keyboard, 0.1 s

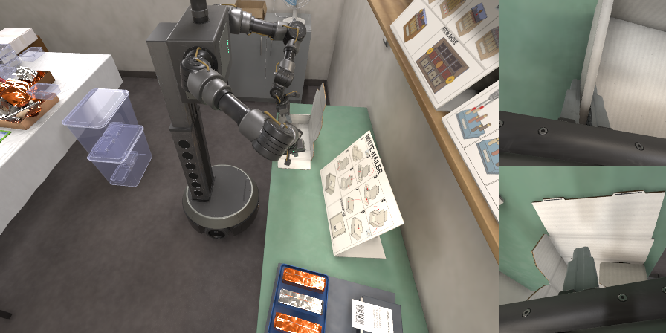R 203 922 879, 33 87 37, -94 31 9, 0. L 206 952 1177, 38 92 -4, -11 0 -99, 9. Base. Camera 978, -2 75 66, 100 2 0

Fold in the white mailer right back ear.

R> d16 f1 s10 i1 l2 L> x3
